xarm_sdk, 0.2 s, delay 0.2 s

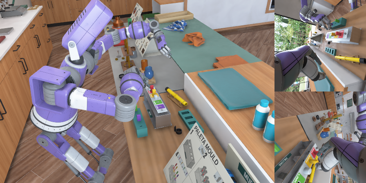R 384 247 186, 55 26 -80, -44 90 -1, 21, tips 14 29 124, 23 65 125, 6 65 125, -10 40 66. L 487 501 292, 64 0 -77, 0 100 0, 16, tips 15 -25 125, 15 -69 125, 6 -43 74, -10 -40 66. Base. Camera 658 -947 926, -24 82 -53, 97 23 -8
right.set_servo_cartesian([383.9, 247.0, 186.4, -178.9, 37.2, -153.1])
right.set_gripper_position(188)
right.move_thumb(14.5, 28.8, 124.4)
right.move_index(23.4, 65.2, 125.0)
right.move_middle(6.0, 65.0, 125.3)
right.move_ring(-10.2, 40.1, 65.7)
left.set_servo_cartesian([487.3, 501.4, 292.4, -179.8, 40.1, -179.9])
left.set_gripper_position(143)
left.move_thumb(15.3, -25.0, 124.5)
left.move_index(15.4, -69.1, 125.3)
left.move_middle(6.3, -43.2, 74.4)
left.move_ring(-9.7, -40.4, 65.9)
base.move(0.0, 0.0, 0.0)

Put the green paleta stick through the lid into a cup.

right.set_servo_cartesian([323.2, 180.4, 159.4, -180.2, 35.9, -153.8])
right.set_gripper_position(187)
right.move_thumb(14.6, 28.7, 124.4)
right.move_index(23.4, 64.5, 124.9)
right.move_middle(6.0, 64.8, 125.3)
right.move_ring(-10.2, 40.9, 65.2)
left.set_servo_cartesian([487.2, 501.1, 292.5, -179.8, 40.0, -180.0])
left.set_gripper_position(142)
left.move_thumb(15.4, -25.1, 124.5)
left.move_index(15.4, -68.8, 125.2)
left.move_middle(6.2, -43.3, 74.6)
left.move_ring(-9.7, -40.2, 65.3)
base.move(-0.2, -0.1, 0.0)
